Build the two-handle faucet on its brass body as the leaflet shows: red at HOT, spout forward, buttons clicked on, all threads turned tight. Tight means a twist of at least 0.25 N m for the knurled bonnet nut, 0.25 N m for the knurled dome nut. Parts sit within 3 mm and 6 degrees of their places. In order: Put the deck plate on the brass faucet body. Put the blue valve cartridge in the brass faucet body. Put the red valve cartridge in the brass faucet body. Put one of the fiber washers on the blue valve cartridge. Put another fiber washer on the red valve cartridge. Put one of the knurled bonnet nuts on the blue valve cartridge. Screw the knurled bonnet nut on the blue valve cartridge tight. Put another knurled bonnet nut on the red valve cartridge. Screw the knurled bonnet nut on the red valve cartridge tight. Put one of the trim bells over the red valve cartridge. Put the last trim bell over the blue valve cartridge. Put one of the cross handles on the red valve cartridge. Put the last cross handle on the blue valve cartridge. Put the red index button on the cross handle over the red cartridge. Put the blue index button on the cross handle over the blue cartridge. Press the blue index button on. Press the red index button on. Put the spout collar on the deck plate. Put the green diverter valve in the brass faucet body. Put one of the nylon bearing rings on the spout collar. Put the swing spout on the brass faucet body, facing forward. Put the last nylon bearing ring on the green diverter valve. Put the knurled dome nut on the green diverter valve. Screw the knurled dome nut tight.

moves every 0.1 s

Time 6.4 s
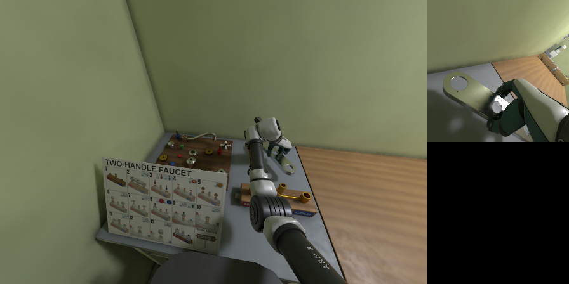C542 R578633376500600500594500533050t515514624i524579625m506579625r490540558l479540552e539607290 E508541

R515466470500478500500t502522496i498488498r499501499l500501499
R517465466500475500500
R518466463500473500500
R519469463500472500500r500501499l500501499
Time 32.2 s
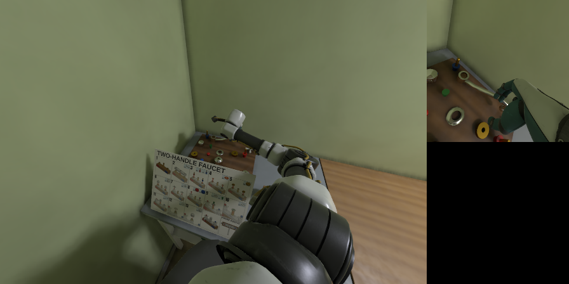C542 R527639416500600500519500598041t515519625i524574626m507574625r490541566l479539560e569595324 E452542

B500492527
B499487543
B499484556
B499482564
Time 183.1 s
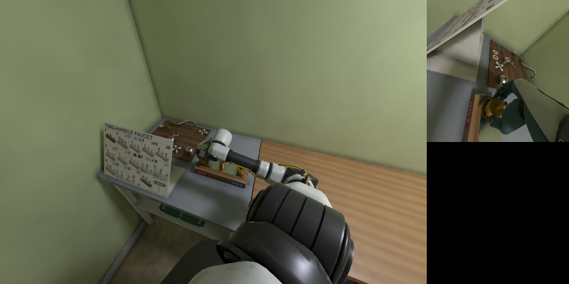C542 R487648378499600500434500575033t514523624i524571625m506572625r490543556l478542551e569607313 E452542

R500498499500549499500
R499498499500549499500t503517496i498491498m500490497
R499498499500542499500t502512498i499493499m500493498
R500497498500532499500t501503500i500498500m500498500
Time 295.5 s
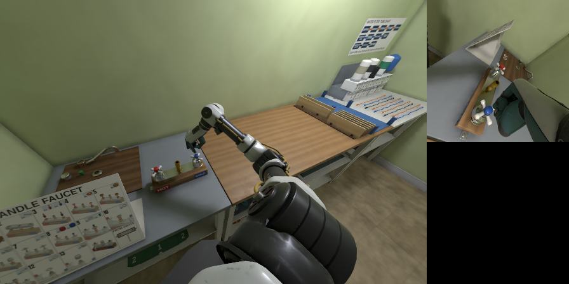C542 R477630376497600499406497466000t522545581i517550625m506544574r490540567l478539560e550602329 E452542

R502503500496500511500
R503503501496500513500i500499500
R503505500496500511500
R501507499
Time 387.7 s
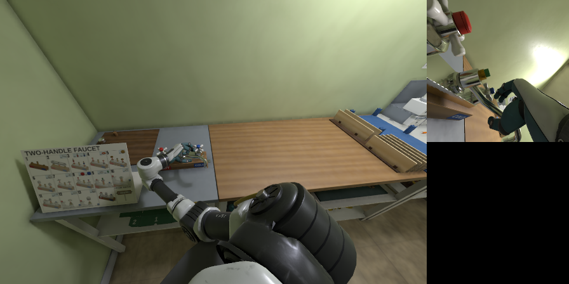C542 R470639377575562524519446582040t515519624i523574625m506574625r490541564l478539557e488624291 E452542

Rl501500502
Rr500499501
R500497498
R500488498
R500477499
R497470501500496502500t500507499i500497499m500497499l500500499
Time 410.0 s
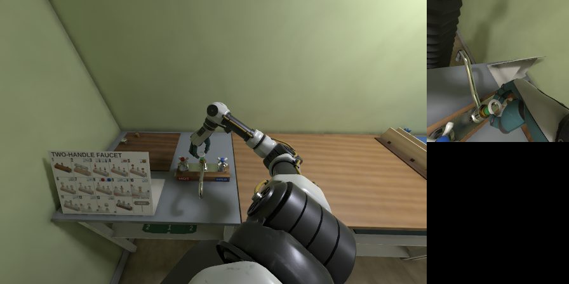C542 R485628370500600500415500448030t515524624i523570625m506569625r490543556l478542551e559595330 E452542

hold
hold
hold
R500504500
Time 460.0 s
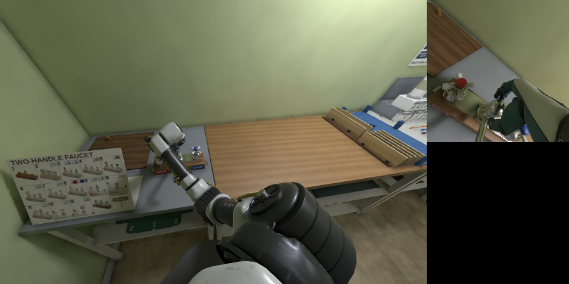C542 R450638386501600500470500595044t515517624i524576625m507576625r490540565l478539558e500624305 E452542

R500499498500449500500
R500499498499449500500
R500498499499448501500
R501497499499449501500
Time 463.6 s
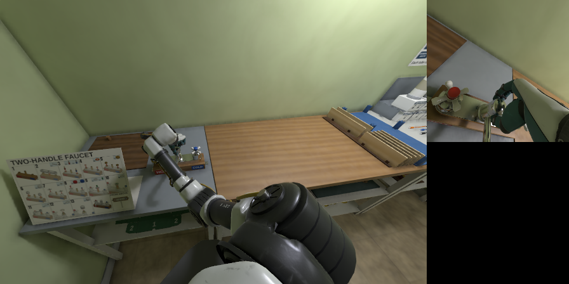C542 R450638385499600500508500600028t511525624i524567625m507569625r490543556l478542551e493622302 E452542

R500497499500517499500t510536486
R500497499500516499500
R501497499500514500500
R501497499500509500500t512535486
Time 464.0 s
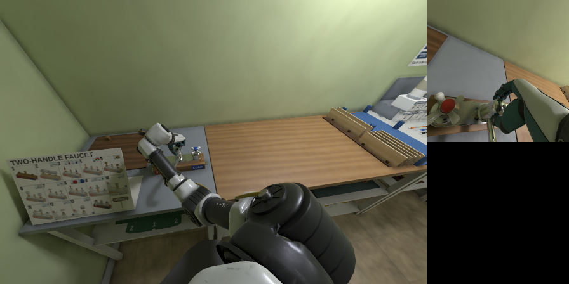C542 R450638385500600500531500595028t510525624i524567625m507569625r490543556l478542551e489619302 E452542

R501497499500504499500
hold
hold
R501497499500507500500t513534486m499483493
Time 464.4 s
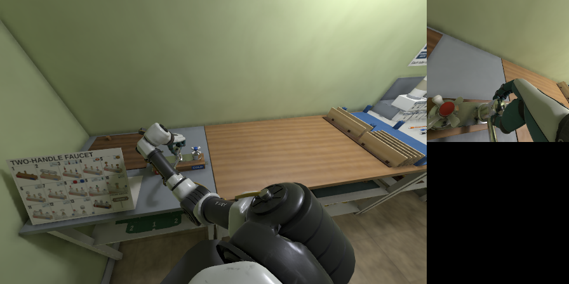C542 R450638385500600500533500594028t511525624i524567625m507569625r490543556l478542551e488619302 E452542

R501497499500512500500
R500497499500514500500
R500497498500514500500t514535486m498483493
R500497498500510500500
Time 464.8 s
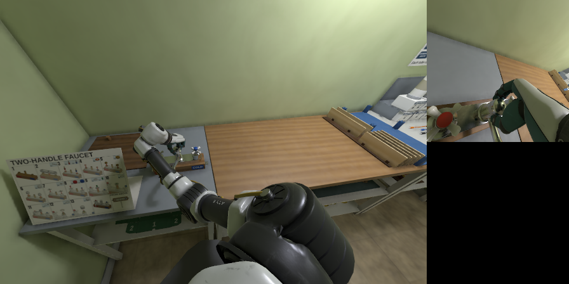C542 R450638385500600500550500587028t511525624i524567625m507569625r490543556l478542551e485616303 E452542

hold
hold
R501497498
Rt515535486m499482493
R501497498500504500500
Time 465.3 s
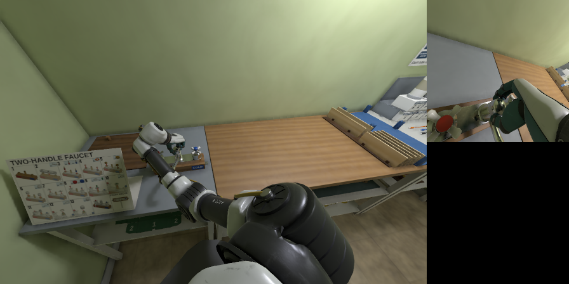C542 R450638385500600500552500585028t512525624i524567625m506569625r490543556l478542551e484615303 E452542

R501497498500510500500
R500497499500514500500t516535486
R500497498500515500500
R501497498500512500500
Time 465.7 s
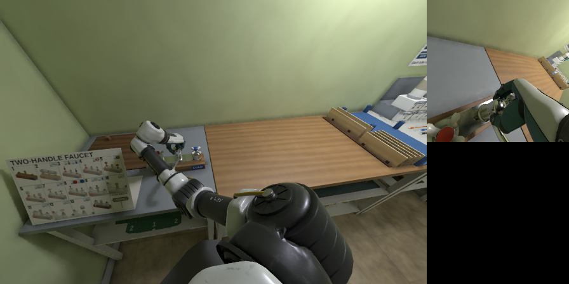C542 R450638385500600500566500575028t513525624i524567625m507569625r490543556l478542551e482613305 E452542

R501497498500507500500
hold
hold
R501497498500508500500
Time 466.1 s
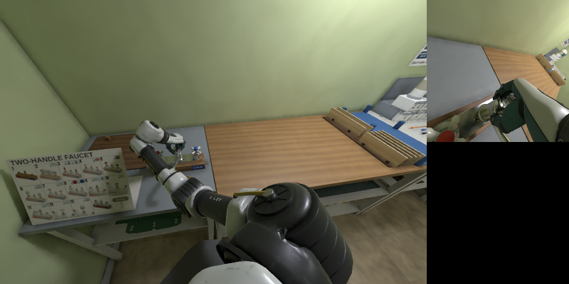C542 R450638385500600500569500572028t513525624i525567625m507569625r490543556l478542551e481612305 E452542

R501497498500513500500
R501497498500515499500t517534486
R500497498500515500500
R499497500501510500500m500486494
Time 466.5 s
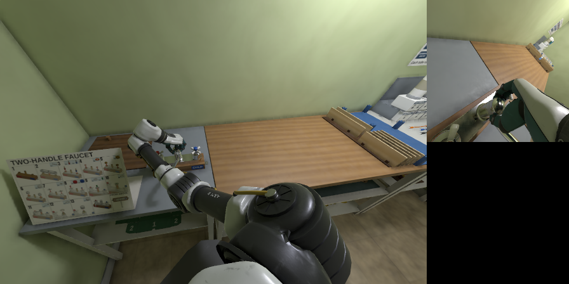C542 R451638385500600500582500558027t514525624i524568625m506566624r490543556l478542551e478608308 E452542

hold
Rm499488495
R498497501500501501500
hold
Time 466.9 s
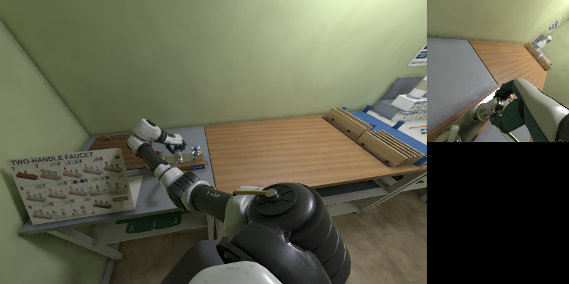C542 R451638385501600499582500557026t514526624i524568625m505566624r490543556l478542551e478607309 E452542

Rt516533487i496484495
Rt512525492i497488497m500491497
Rt505509498i499496499m500497499
Rt500499500i501501500m500501500
Rt501497500i501503500m500503500
Rt502495500i501505500m500505500
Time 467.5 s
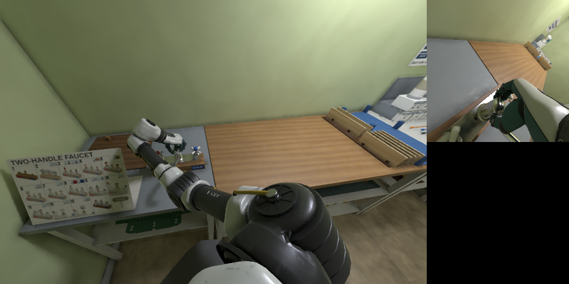C542 R450638385500600500583500556032t513522624i524571625m505569625r490543556l478542551e477606309 E452542

Rt502491500i500509500m501509500r500498503l501498502
Rt502493500i499505500m501509500r500497504l500499503
Rt501497500m501505500r500498506l501498506
R501498498500499500500m501500500l500499504
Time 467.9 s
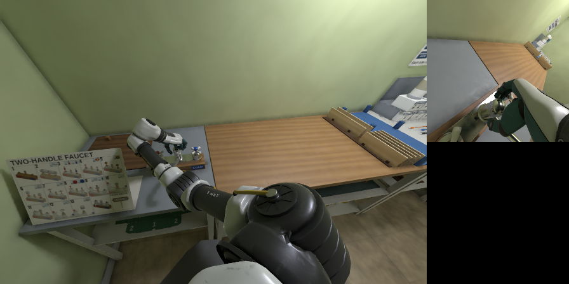C542 R450638385500600500583500556047t515516624i524577625m506578625r490540561l478540555e478606309 E452542

R501498498500493500500t500502500
R500499499500485500500r500500502l500500502
R500499499500474500500r500500502
R500498498500464500500r500500502
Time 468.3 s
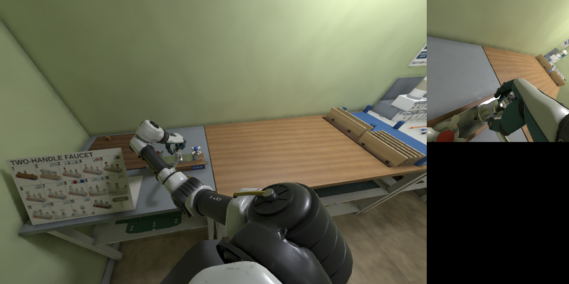C542 R451638385500600499562500578044t515517624i524577625m506576625r490540564l478539558e481611306 E452542

R500498498500457500500r500500502l501500501
R500498498500453500500l501500501
R501498499500451500500
R501498499500451501500l500500501
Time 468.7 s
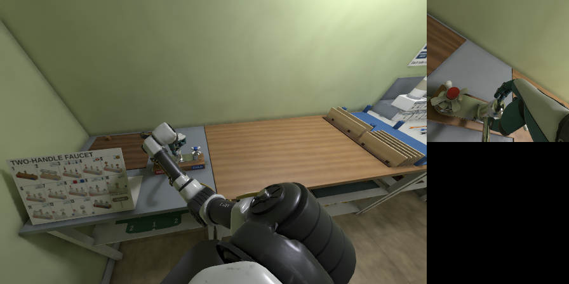C542 R450638386501600499496501600044t515517624i524577625m506576625r490540566l479539559e493621303 E452542

R500499499500450501500
R500499498500450500500
R500498498500450500500
R500498499500450501500
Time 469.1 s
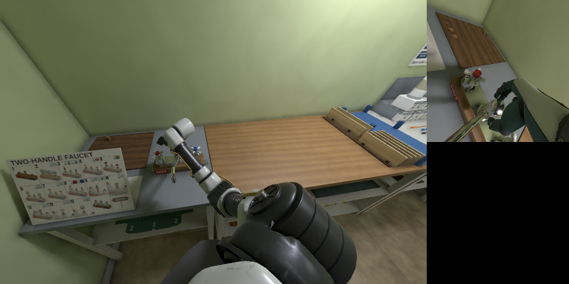C542 R450638385501600500428501569044t515517624i524577625m506576625r490540566l478539560e509623310 E452542

R500498499500451501500
R500498499499452500500
R500499499499451500500
R500498499499451500500
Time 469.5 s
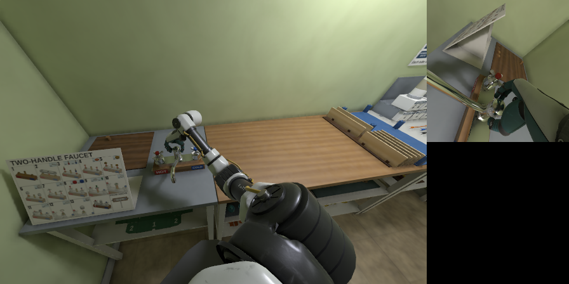C542 R450638385501600501400501503044t515517624i524577625m506576625r490540566l478539560e515614322 E452542

R500498499499455500500
R500497499499459500500t500505500i500495500m500495500
R500497498500469500500t500511500i500489500m500489500
R501497498500479501500t500511500i500489500m500489500
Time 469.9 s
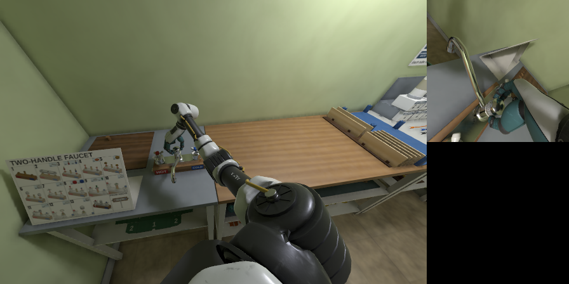C542 R450638385500600500411500454036t515521624i524572625m506571625r490540566l478539560e505602330 E452542

R501498498500490500500t500499500i500499500m500499500
Rt501509498i499499499m500500499r500500499l501500499
Rt502523493i499492497m499493496r500500497l501500497
R501498498500500500500t504536486i498485495m499486493
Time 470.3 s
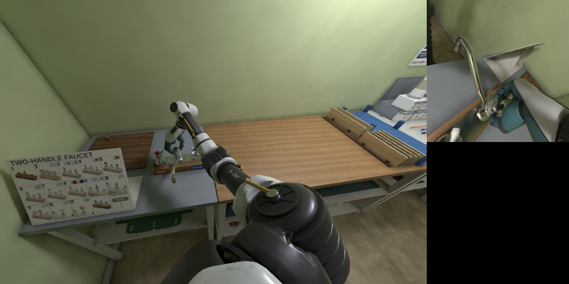C542 R450638385500600500416500446029t515525624i523569625m506568624r490540564l479539558e503600331 E452542

Rt504533487m499486494r500500497
Rt504534487i498482495m500483494r500500497l500500498
R499497497500501500500l500500498
R499497497500506500500r500500497l500501498
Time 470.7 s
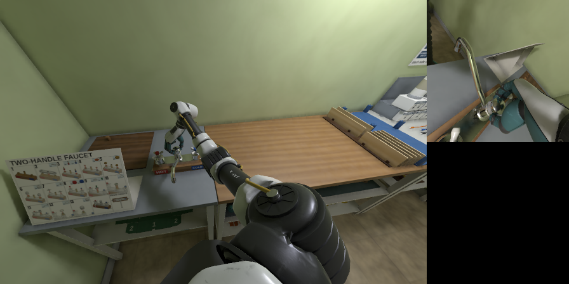C542 R450638385500600500416500446027t514525624i524569625m506567624r490540561l479540555e503600331 E452542

R500497497500512500500t505535486r500501497l501501498
R500498498500516500500
R500498498500517500500r500501497l500501498
R499498498501516500500
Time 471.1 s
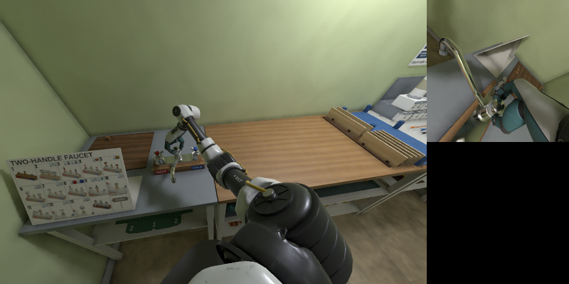C542 R450638385500600499405500467027t508526623i524567625m507568625r490541558l479541553e508605329 E452542

R499497499501515500500t512534487i497485495r500501498l500500498
R499497500500509500500
Rt517532488i497487496m498484493r500501499l500501499
Rt518531489m498484494r499502499
R499497500501502500500t519531489i497488496
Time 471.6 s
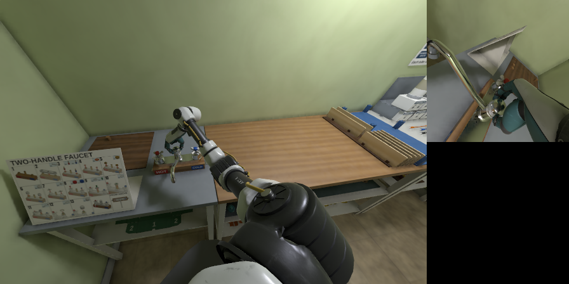C542 R450638385500600499403500476027t506525623i524566624m507568625r490542556l478542551e511608328 E452542

Rm499485494
Rt519531489
Rt520531489
R499497500500507500500
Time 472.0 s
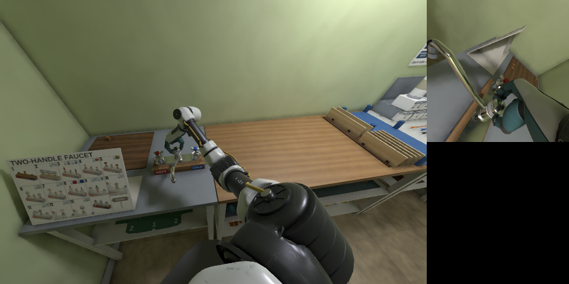C542 R450638385500600499403500478027t507525623i524567625m507568625r489543556l478542551e511608327 E452542

R499497500500513500500t521531488
R500498499501516500500
R500498499501515500500t522531488m498485494
R500498499500510500500
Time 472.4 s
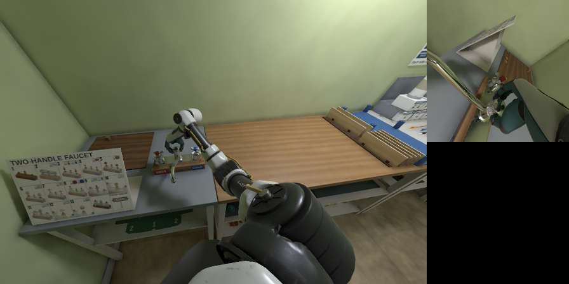C542 R450638385500600499400500496028t517525624i524566624m506569625r489543556l478542551e514612325 E452542

R499497500501505500500t518533487i497487496
Rt511534486i497486496m499483493
Rt510536485i497486495m500482492
Rt508528491i498489497m500486495
Rt503510498i499496499m500495499
Rt500499500i500501500m499501500
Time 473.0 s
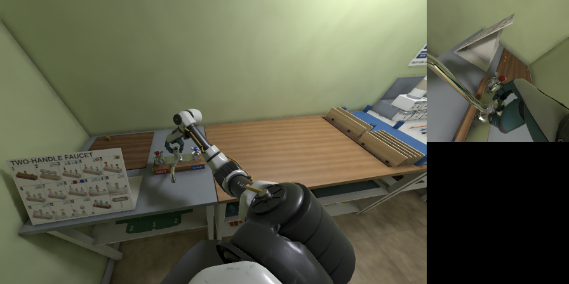C542 R450638385500600500400500497029t518524624i524566625m506569625r489543556l478542551e515612325 E452542

R500498501t500497500i500503500m499503500
Rt501496500i500505500m499505500
Rt499493499i499510500m500509500r500498504l501498503
Rt498494500i499510500m501505500r500499503l500499503
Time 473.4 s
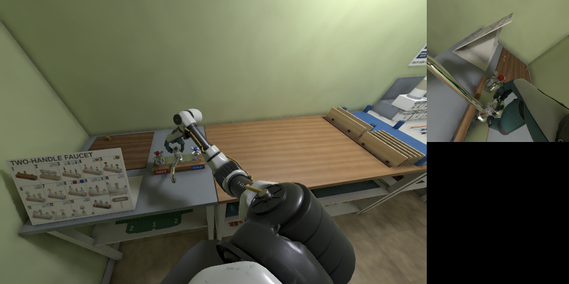C542 R450638385500600500400500498043t518518624i524574625m505576625r490542558l478541552e515612324 E452542

Rt497497500i499505501r500498507l500499504
Rt498501500i500500501r500500504l500499502
Rr500499503l501498504
Rr500500502
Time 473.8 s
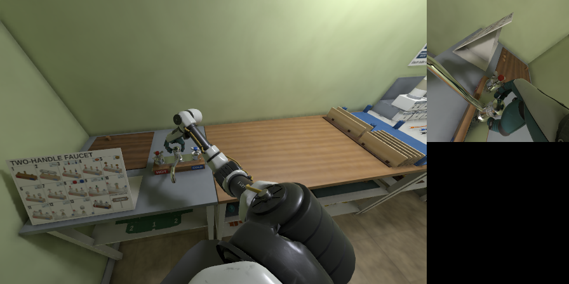C542 R450638385500600500400500499045t516517624i524577626m506577625r490541563l478539557e515612324 E452542

R500498499r500500502l501499503
Rr500500502
Rr500500502l500500502
hold
R500493498r500499501
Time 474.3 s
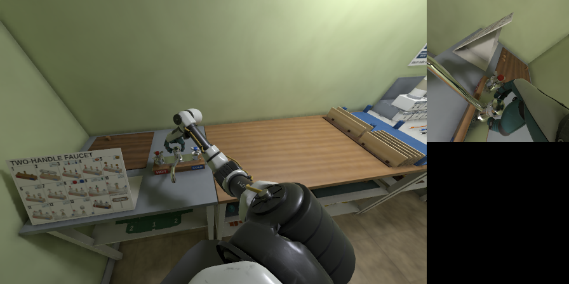C542 R450638385500600500400500499044t516517624i524576626m506577625r490541566l478539560e515612324 E452542

R500483498
R500473497t499504500i500495499m500495500l501500500
R501466493
R502466480500499500500t500504500i500496500
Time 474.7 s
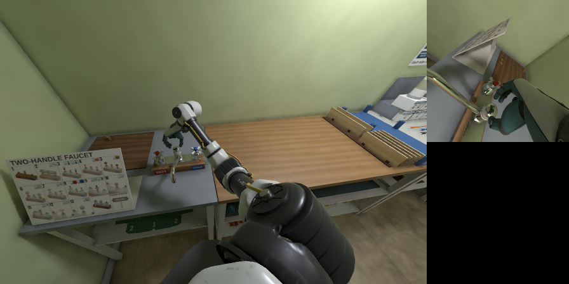C542 R450626383500600500400500498037t515520624i524572625m506572625r490540566l479539560e515610326 E452542

R505471463500497500500t500503500
R507479449500496500500t501511498i499495499m500496498r500501498l500501498
R508487441499495500500t500502500i500498500m500498500r500501500l500500499
R507494439499495500500t501507499i500496499m500495499r500500498l500500498
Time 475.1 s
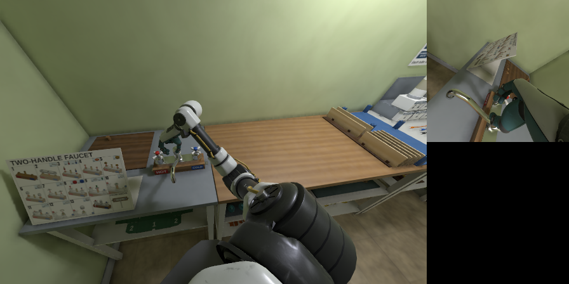C542 R453619361500600501400500492028t515527623i523569625m506570624r490541565l479539559e523615323 E452542

R507500442499495500500t500495501i500503500m500502501r500500501l500500501
R505506455499496500500
R502510471i500503501
R500512485
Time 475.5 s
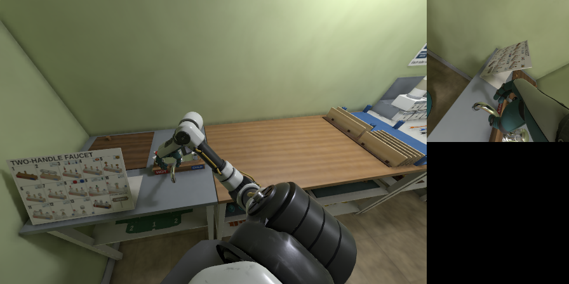C542 R455622345500600500401500488033t515523624i523571625m506571625r490541566l478539559e528622315 E452542

R500513494
R499512499
R499510500
R500506499t500511500i500488500m500489500
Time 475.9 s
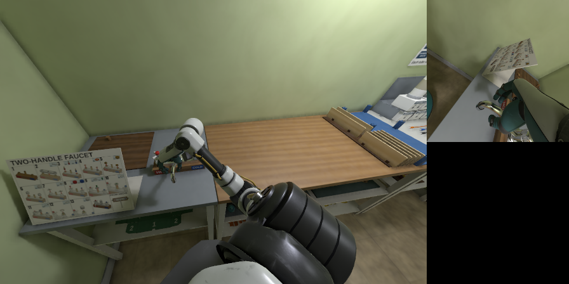C542 R455627344500600500401500488033t515523624i524571626m506571625r490541566l478539559e530624311 E452542

R500502498
Rt500508500i500494499m500492500
Rt500509498i499495498m500496498r500500499l501500499
R499498499t502519493i498490496m499492496r500500497l501500497
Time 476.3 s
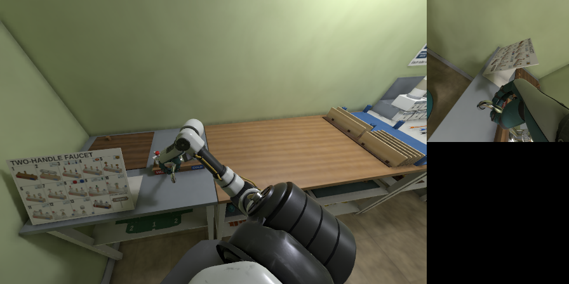C542 R455628344500600500401500488013t515533624i523561625m506561625r490541565l479539559e530625310 E452542

Rt503529487i498485494m499487493
Ri498485495m499487494r500500497
Rt503527488r500500497l501500498
Rt503526489l501501498
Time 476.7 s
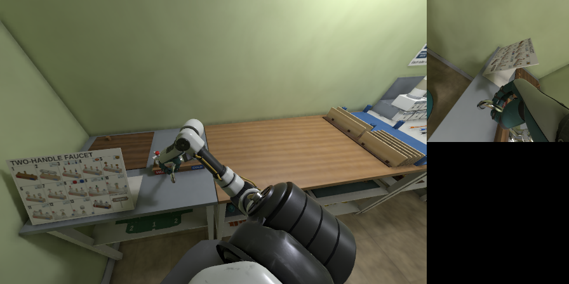C542 R455628344500600500401500488010t515535623i524560625m506560624r490540561l479539556e530625310 E452542

Rt503524490i498486495m500488495r500500497l500501498
Rt502522491i498488495m500490495l500500498
Rt502520492i498489496m500491496r500501497l500500498
Rt501518494i498490497m499492497l500501498
R499497499t501516494i499491497m499493497r500501498l500501498
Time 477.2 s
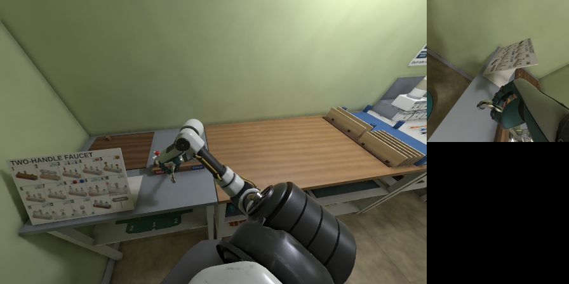C542 R455628344500600500401500488011t516534624i523560625m507560624r490541558l479540553e530625310 E452542

Rr500501498
R499498500t501515495i499492497m500494497l500501499
Rt501514495r500501499
Rt501515495r499501499
R499498499500499500500
R502498500500497500500t501517494i498491497m499493497
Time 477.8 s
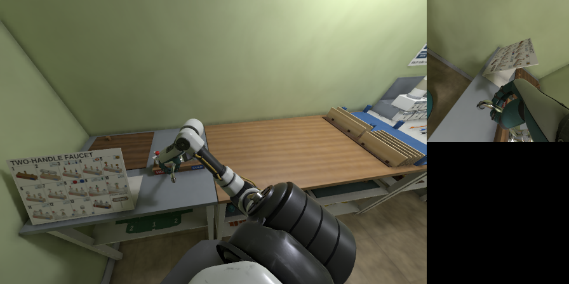C542 R455628345500600500401500487011t516533624i524560625m507560624r490543556l478542551e530625311 E452542

R506498500500495500500
R508498500500495499500
R507498501500495499500t500513496i499492498m500494498
R505498500t500504499i500497499m500498499
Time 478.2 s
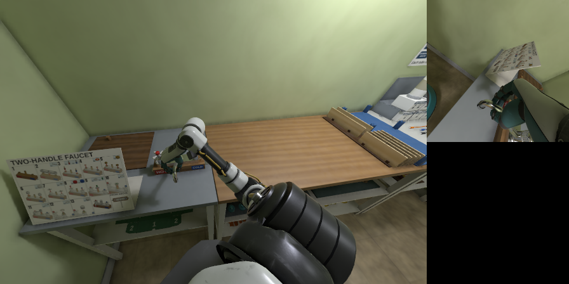C542 R458628345500600499402500480011t516535624i524561626m506561625r489543556l478542551e535622314 E452542

Rt500498500i500500499m500501500
Rt500496500i500502499m500502499
Rt500493500i499503499m500503499
Rt499490500i499507499m500508499r500500503l501498502
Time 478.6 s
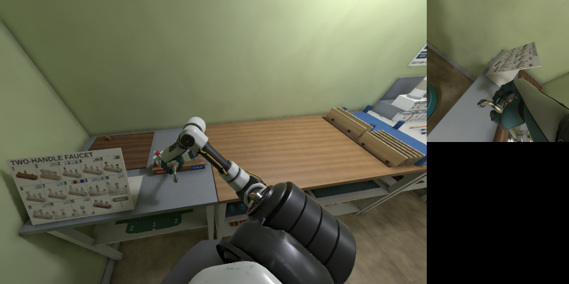C542 R458627345500600499402500480020t516531624i524566626m507566625r489543556l478542551e536621314 E452542

Rt499492501i499507500m500508500r500499504l500499502
Rt499494501i499505500m499506500r500498507l501498505
Rm500501500r500499504l500499504
Ri500499500m500499500r500501504
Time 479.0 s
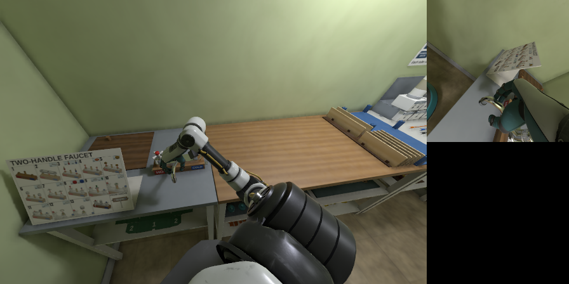C542 R458627345500600499402500480035t515523624i523573625m506573625r490541561l478540555e535621314 E452542

Rm500498500r500500502l500500502
Ri501498500r500500502
Rl501500502
Rr500500501
Rr500499501
Rl500500501
R500499499r500499501
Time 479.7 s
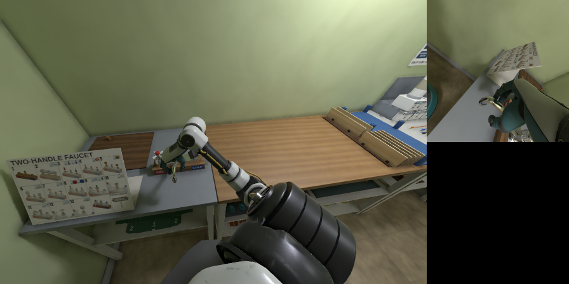C542 R458627345500600499402500480035t515522625i524572625m506572625r490540565l479539559e535622314 E452542

hold
hold
R495499499
R491499498
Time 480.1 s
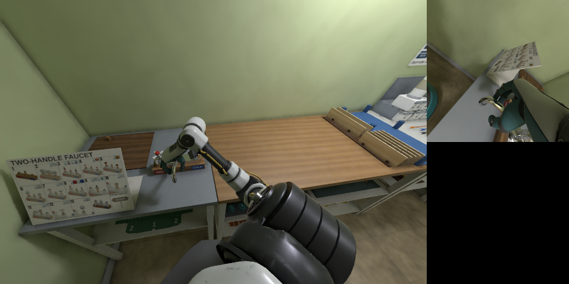C542 R458628345500600499402500480034t515522625i524572625m506572625r490540566l478539559e534622314 E452542

hold
R497499498
hold
hold
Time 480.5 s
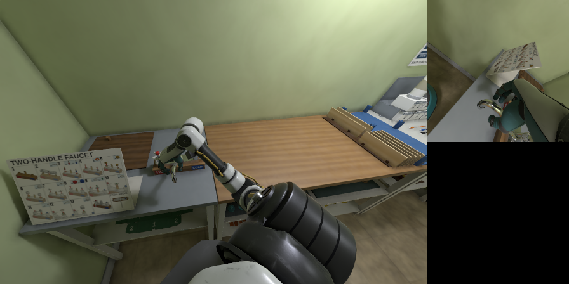C542 R456628345500600499402500480034t515522625i524571625m506572625r490540566l478539559e531623313 E452542

R500498499
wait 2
R499498498
hold
R500498499
